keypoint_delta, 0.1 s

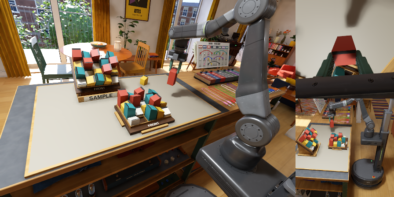R 216 300 893, 0 100 1, 86 0 -51, 44. Base. Camera 515, 7 51 85, 99 -14 0

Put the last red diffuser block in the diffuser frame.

R473483455513500500486500499 B500500500
